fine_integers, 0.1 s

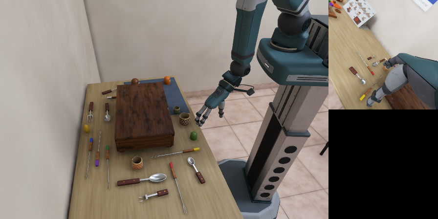R 373 235 244, 5 6 -100, 83 55 7, 96, tips 15 -12 123, 21 106 124, 4 106 125. Base. Camera 536 920 842, 4 -78 -63, -100 -5 0
37291,23494,24362,14836,27454,1174,9600,1514,-1205,12307,2120,10563,12425,405,10633,12532,0,0,0

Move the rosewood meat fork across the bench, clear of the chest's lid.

37293,23481,24353,14870,27424,1190,8825,3046,-104,12459,2220,9846,12580,405,9128,12631,1,0,0
